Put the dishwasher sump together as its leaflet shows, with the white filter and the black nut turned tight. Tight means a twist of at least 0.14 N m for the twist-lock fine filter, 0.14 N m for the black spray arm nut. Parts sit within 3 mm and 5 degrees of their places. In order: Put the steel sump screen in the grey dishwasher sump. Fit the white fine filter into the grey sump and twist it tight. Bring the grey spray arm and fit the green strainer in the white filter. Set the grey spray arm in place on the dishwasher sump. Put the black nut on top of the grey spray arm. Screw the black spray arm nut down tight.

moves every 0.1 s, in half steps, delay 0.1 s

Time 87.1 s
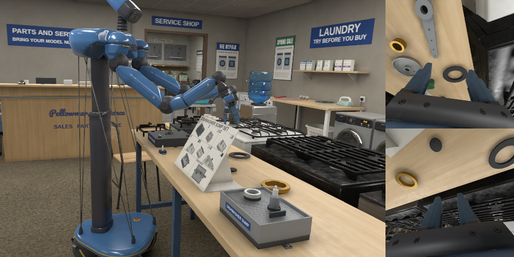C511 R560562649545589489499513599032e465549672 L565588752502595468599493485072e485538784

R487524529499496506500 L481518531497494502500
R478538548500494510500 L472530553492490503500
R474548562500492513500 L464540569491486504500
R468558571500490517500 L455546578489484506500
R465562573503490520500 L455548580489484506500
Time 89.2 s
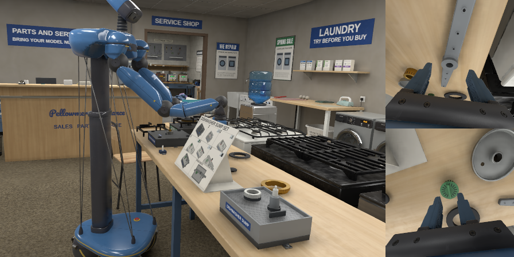C511 R540604689500600500475500597032e461556689 L549614778503590456600500508072e467562800

R502550499 L501544477
R500538500 L500534483
R500520500 L500518490
hold
hold
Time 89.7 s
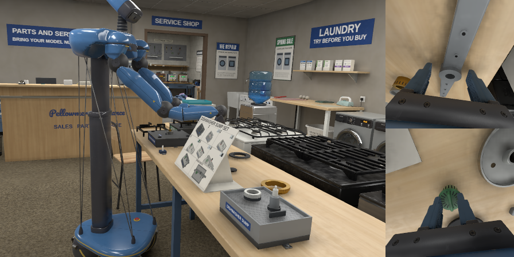C511 R541616688500600500475500597032e461557689 L549625773503590456600500507072e468561798

R498498501500500500468 L498498501500502500464
L500500500
hold
hold
hold
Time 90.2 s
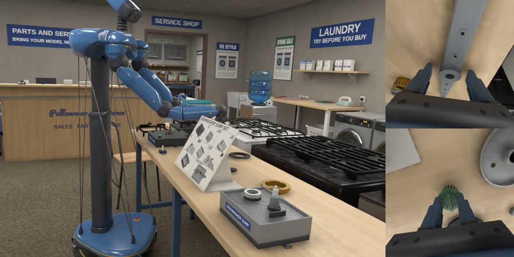C511 R541616688500600500475500597032e461557689 L549625773503590456600500507063e468561798

hold
hold
hold
L498500501500500500492
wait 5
R501480502499498498500 L500484500
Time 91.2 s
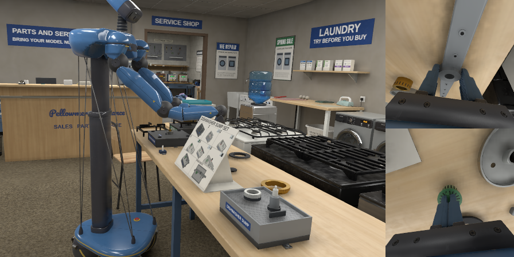C511 R541616688500600500475500597005e461557689 L549625773503590456600500507043e468561798

R505458504499494496500 L500466500500498500500
R518438507500486490500 L503444498500496500500
R531424515499476486500 L511432494500494500500
R540420520499466481500 L538432487500490500500
R547424523498462477500 L563440478500486500500
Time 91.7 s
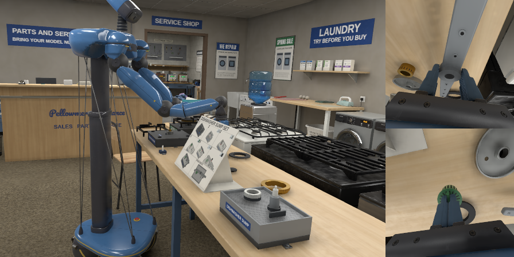C511 R546601691509600500461504592005e461556690 L551612772505590456599500511043e468561797

R552428524495460474500 L577446473500486500500
R552426524493460473500 L577450473500486500500
R549426523491462474500 L569454476499486498500
R548426524491462474500 L559458482500488497500
R544428522489466476500 L542468486502492499500
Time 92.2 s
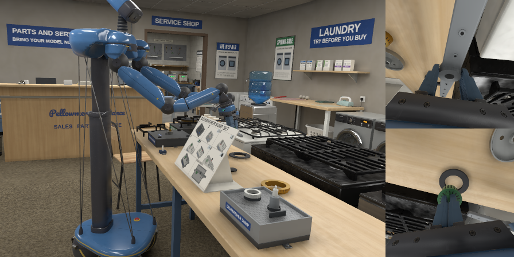C511 R560580697533595502433522571005e465552693 L571598765510590457597501524043e484542794

R540436520489470478500 L527478490500494500500
R531450515490478483500 L514490495
R519468509493486488500
R509484506498492494500
hold
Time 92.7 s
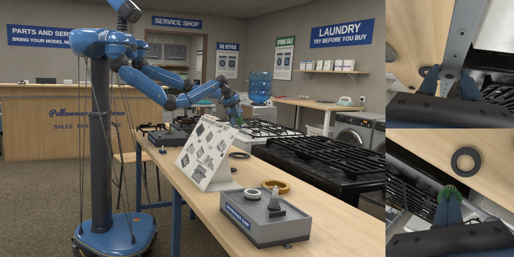C511 R569567702547588503424539552005e468548695 L577595763512590458596500527043e491528792

R499500498500500500500
R499500498
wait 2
B500499500
B500496501
B500492501
B501488502
